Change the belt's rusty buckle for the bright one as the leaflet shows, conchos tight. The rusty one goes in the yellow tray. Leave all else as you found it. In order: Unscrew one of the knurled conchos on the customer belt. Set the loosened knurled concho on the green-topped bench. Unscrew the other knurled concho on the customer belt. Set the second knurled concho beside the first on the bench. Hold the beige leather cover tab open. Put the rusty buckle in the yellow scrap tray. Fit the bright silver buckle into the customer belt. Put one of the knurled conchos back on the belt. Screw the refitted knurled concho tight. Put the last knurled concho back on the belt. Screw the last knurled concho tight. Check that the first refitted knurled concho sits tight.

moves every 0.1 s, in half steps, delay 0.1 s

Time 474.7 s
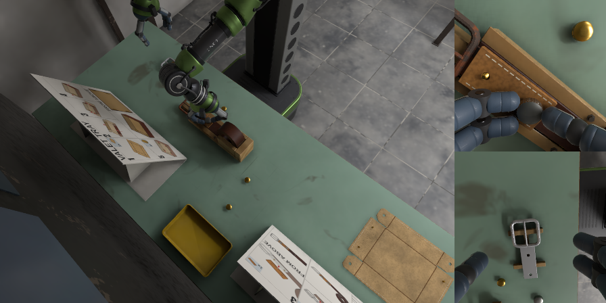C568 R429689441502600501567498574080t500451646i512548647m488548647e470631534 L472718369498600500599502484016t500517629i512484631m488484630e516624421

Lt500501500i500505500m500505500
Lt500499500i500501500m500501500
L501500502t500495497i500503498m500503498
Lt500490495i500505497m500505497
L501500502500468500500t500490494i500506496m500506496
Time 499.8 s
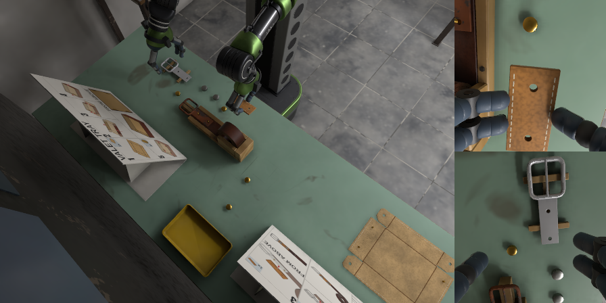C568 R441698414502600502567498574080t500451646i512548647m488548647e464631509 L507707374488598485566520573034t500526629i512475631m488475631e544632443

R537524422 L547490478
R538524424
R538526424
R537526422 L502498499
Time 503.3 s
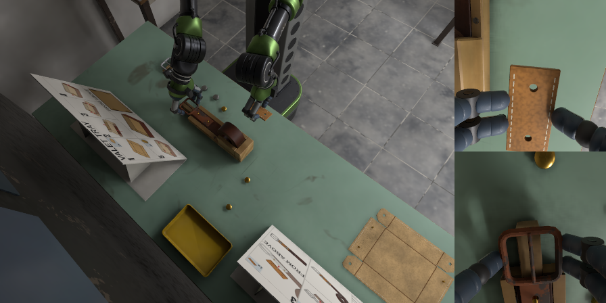C568 R454717385502600500567498574051t500467645i512535647m488535647e465619473 L515705369489598484565520573034t500526629i512475631m488475631e544632443

R499474504
R501474504
R501476504
R501482502
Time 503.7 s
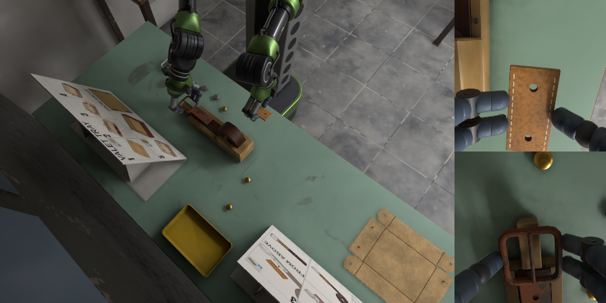C568 R454714385503600500567498574051t500467645i512535647m488535647e465620477 L515705369489598484565520573034t500526629i512475631m488475631e544632443

hold
hold
hold
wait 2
R498488513 L515498520
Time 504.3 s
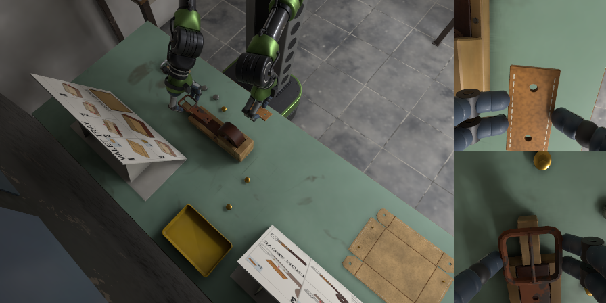C568 R454713385503600500567498574051t500467645i512535647m488535647e465621477 L515705369489598484565520573034t500526629i512475631m488475631e544632443

R493480530 L534498539
R484468560 L548498556
R476460592 L549498557
R468454618 L536498543
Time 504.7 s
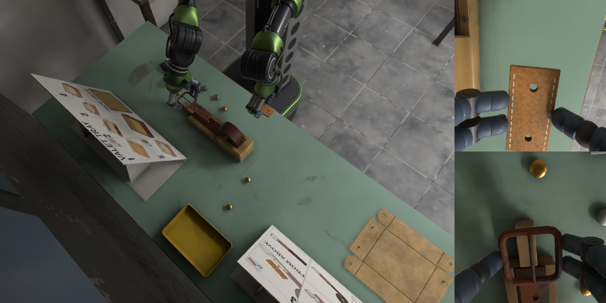C568 R453709390503600500567498574051t500467645i512535647m488535647e465626488 L520705374489598484565520573034t500526629i512475631m488475631e547632451

R465454634 L519498525
R462456639503500501500
R461458642
R461458642503502501500
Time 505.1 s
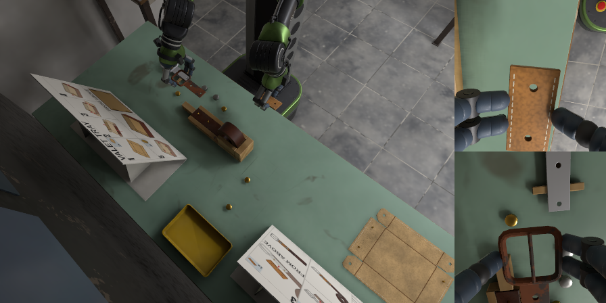C568 R447702411503600500567498574051t500467645i512535647m488535647e465632512 L523705379489598483565520573034t500526629i512475631m488475631e548632454

R463458641
R464456643501502502500
R463456641
R464458639
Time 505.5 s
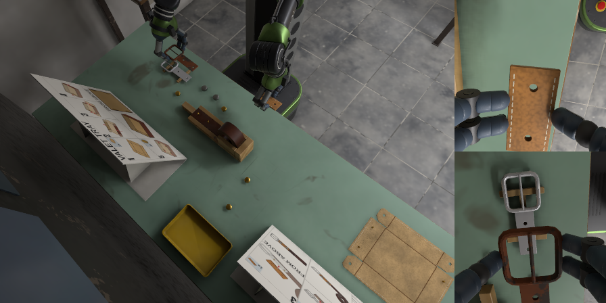C568 R441695433503600500567498574051t500467645i512535647m488535647e468631534 L523705378489598484565520573034t500526629i512475631m488475631e548632454

R466460630503500501500
R472468606
R480476578
R490486546
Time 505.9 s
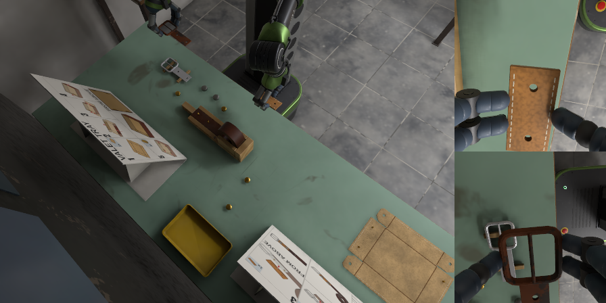C568 R436689453502600500568498574051t500467645i512535647m488535647e475628549 L523705378489598483565520573034t500526629i512475631m488475631e548632454

hold
hold
R501498502501500502500
hold
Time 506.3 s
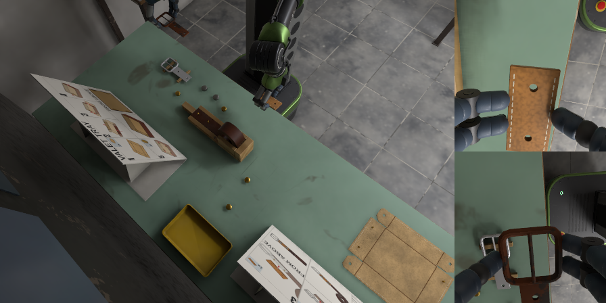C568 R435688457502600501567498574051t500467645i512535647m488535647e476627550 L523705378489598483565520573034t500526629i512475631m488475631e548632454

hold
hold
B500502500
B502506500
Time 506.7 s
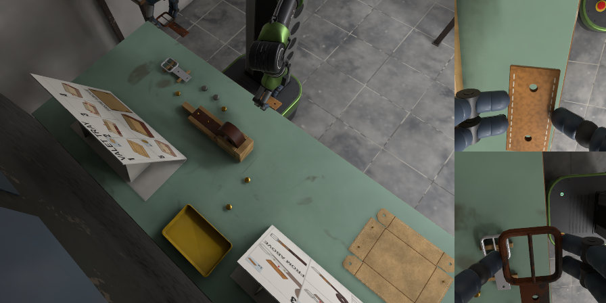C568 R435688457501600501567498574051t500467645i512535647m488535647e476627550 L523705378489598483565520573034t500526629i512475631m488475631e549632454

B504513500
B506521500
B508529499
B511536499
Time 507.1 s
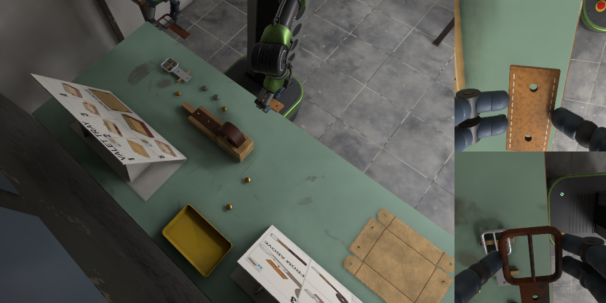C568 R438688453501600501568499574051t500467645i512535647m488535647e480627543 L526705374489598483565520573034t500526629i512475631m488475631e553632447

L505502496 B513542499
B514547500
B515552499
B516557499
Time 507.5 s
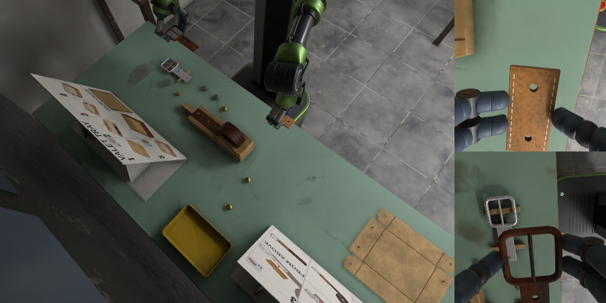C568 R447688436501600501568498574051t500467645i512535647m488535647e490627526 L535705357489598483565520573034t500526629i512475631m488475631e562632430

B518562499
B519566499
B520568499
B520570499
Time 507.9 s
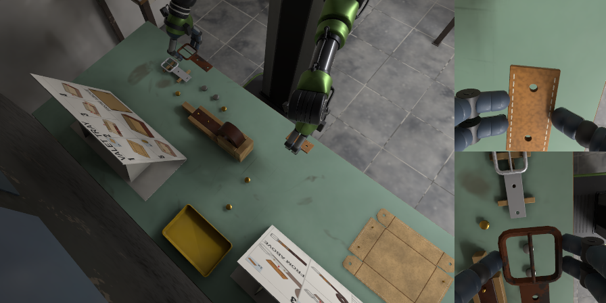C568 R460688413501600501568498573051t500467645i512535647m488535647e504627503 L548705334489598483566520573034t500526629i512475631m488475631e576632406

B521571499
B521572498
B521572498
B521571499
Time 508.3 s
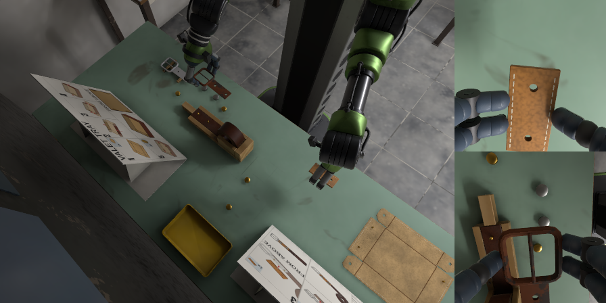C568 R475688387501600501568498573051t500467645i512535647m488535647e519627476 L563705307489598484566520572034t500526629i512475631m488475631e591632379

B520568499
B519565499
B518562499
B517559499
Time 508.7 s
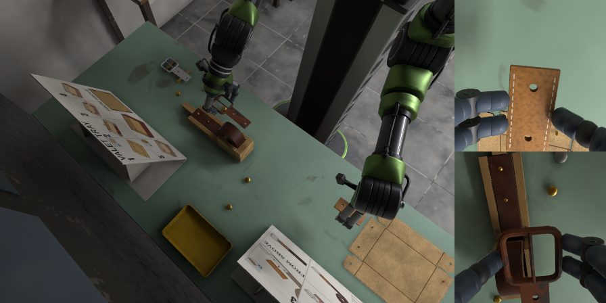C568 R489688361501600501568498573051t500467645i512535647m488535647e533627452 L577705282489598484566519572034t500526629i512475631m488475631e604632354

B516554499
B514548499
B512542500
B510536500
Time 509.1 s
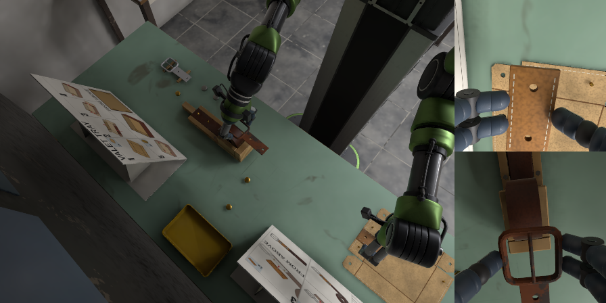C568 R500688342501600501569498573051t500467645i512535647m488535647e544627433 L587705262489598484566519572034t500526629i512475631m488475631e614632336

B509529499
B507522499
B504515500
hold
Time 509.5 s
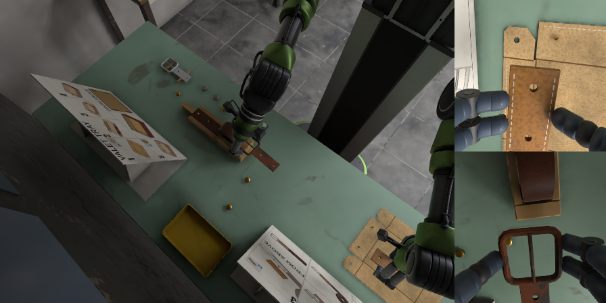C568 R506688332501600501569498573051t500467645i512535647m488535647e549627424 L593705252489598484567519572034t500526629i512475631m488475631e619632327

hold
Rt500521495
hold
hold
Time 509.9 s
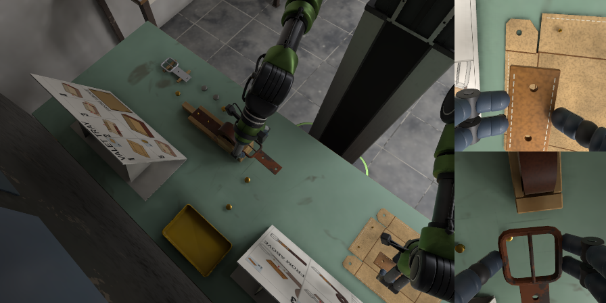C568 R506688332501600501569498573051t500467645i512535647m488535647e549627424 L593705252489598484567520572034t500526629i512475631m488475631e620632327

hold
R491498486
R475498470 Lt500496498i500503499m500502500
R448500446
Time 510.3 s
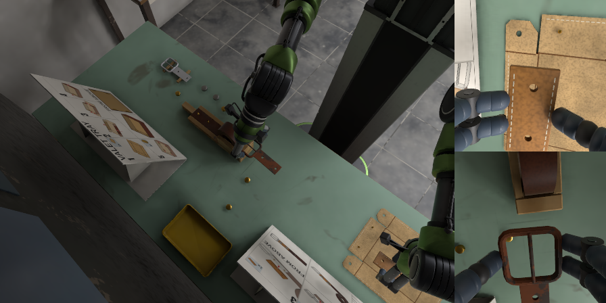C568 R505688331501600501569498573051t500467645i512535647m488535647e548628422 L593705251489598484567520572034t500526629i512475631m488475631e620632326

R426502424501500502500
R409502404
R401500394501498502500
R398498391501498502500
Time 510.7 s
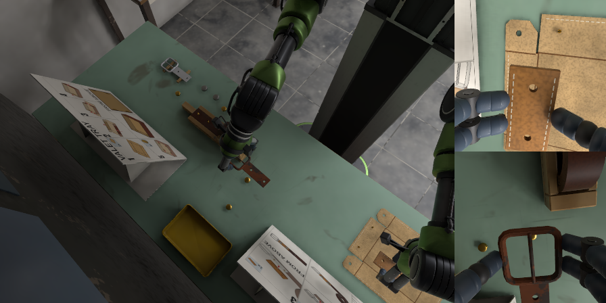C568 R496689321501600502569498573051t500467645i512535647m488535647e545631410 L593705251489598484567520572034t500525629i512475631m488474631e620632326

R398498391
R398498391501500504500
R398498393
R398500393501500504500
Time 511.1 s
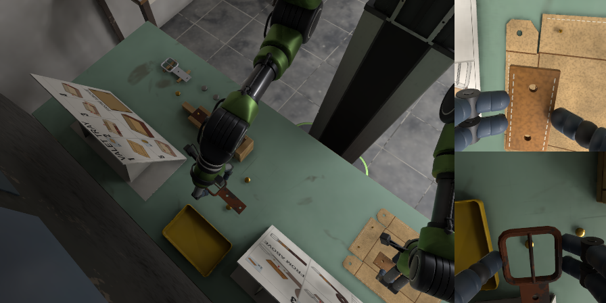C568 R477689300500600503568498573051t500467645i512535647m488535647e531631384 L593705251489598484567520572034t500525629i512475631m488474631e620632327

R402502396
R414518409
R431536426
R457566455
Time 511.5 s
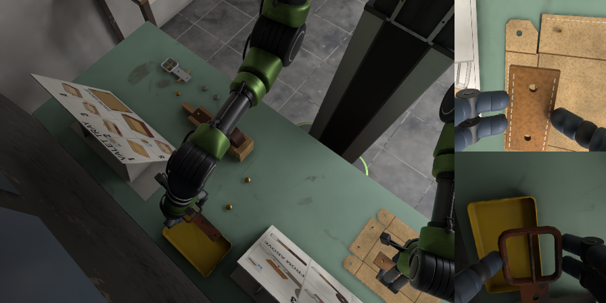C568 R461691284499600504568498573051t500467645i512535647m488535647e519625366 L593705251489598484567519572034t500525629i512475631m488474631e620632327

R478584478
R494582496
R501566502
R503538503
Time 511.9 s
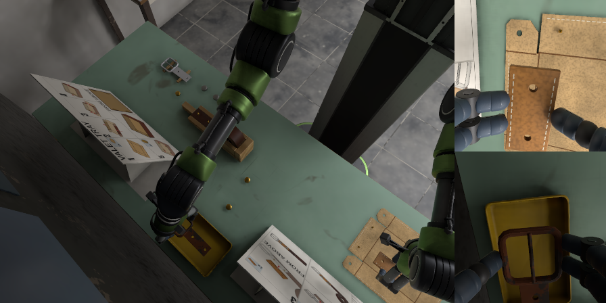C568 R457703279499600504568498573051t500467645i512535647m488535647e514622359 L593705251489598484567520572034t500525629i512475631m488474631e620632327

hold
hold
R501500502
hold
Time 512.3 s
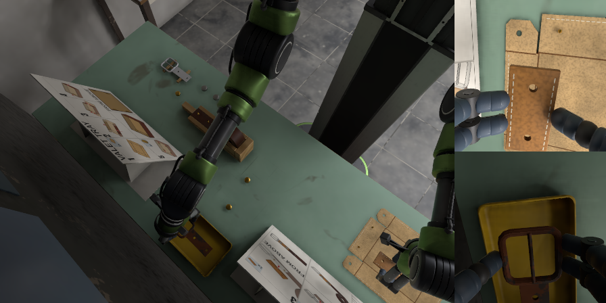C568 R457707279499600503568498573051t500467645i512535647m488535647e514621359 L593705251489598484567520572034t500525629i512475631m488474631e620632327

hold
hold
hold
R504508501500498500500
R506520498
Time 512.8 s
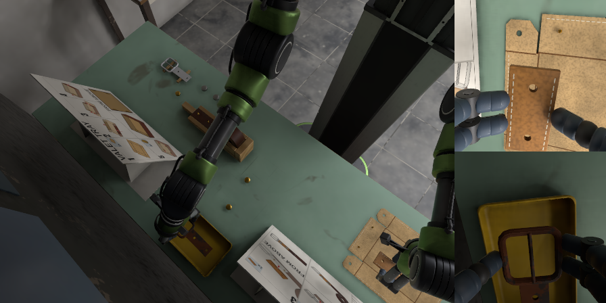C568 R457708279499600503568498573051t500467645i512535647m488535647e514621359 L593705251489598484567520572034t500525629i512475631m488474631e620632327

R509540495 Lt500497499m500503498
R511554494502498499500
R509558495
R508552497
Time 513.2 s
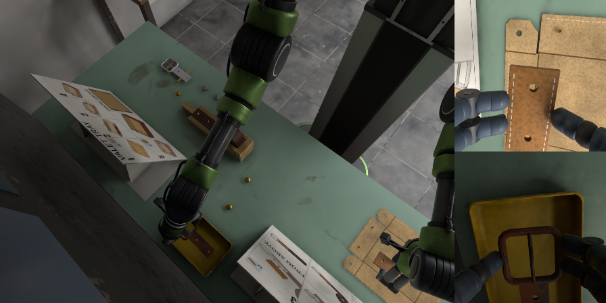C568 R458715278499600504567498574051t500467645i512535647m488535647e511618353 L593705251489598484567520572034t500526629i512475631m488475630e620632327

R504536501
R503524503t500516497i500485497m500485497
Rt500505499i500495499m500495499
Rt500499500i500501500m500501500
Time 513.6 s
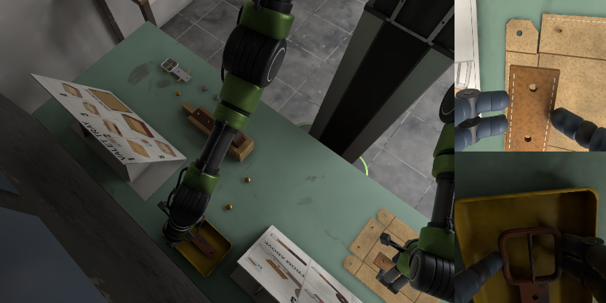C568 R458721278499600505567497574052t500466645i512535646m488535647e508614348 L593705251489598484567520572034t500526629i512475631m488475630e620632327

Rt500498500i500502500m500502500
Rt500497500i500503500m500503500
R501498502t500497500i500504500m500504500
Rt500496500i500503500m500503500
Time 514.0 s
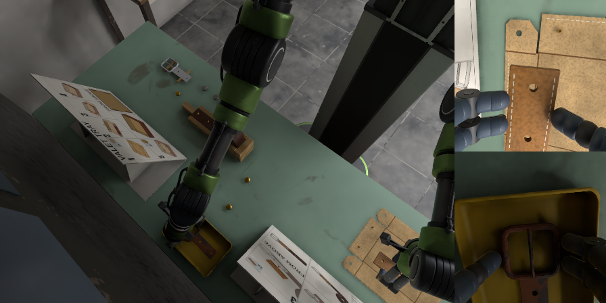C568 R458721278499600504567498574058t500463645i512538647m488538647e508614348 L593705251489598484567520572034t500526629i512475631m488475630e620632327

hold
Rt500497500
R501490502
R501474502
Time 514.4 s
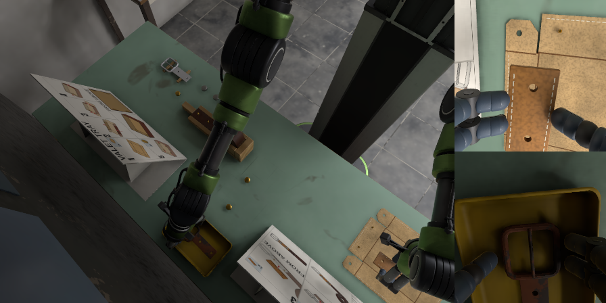C568 R458721278499600504567498574063t500460645i512540646m488540647e508614348 L593705251489598484567520572034t500526629i512475631m488475630e620632327

R501446502
R501412504
R504384505
R506366506
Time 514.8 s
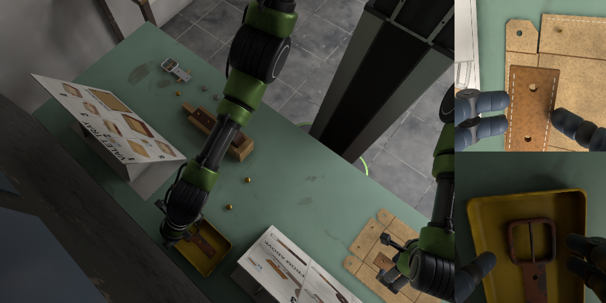C568 R458709278499600504567498574063t500459645i512540646m488540647e513620357 L593705251489598484567520572034t500526629i512475631m488475630e620632327

R517372520t500493500i500507500m500507500
R532394538
R553426564500500500500
R574458587
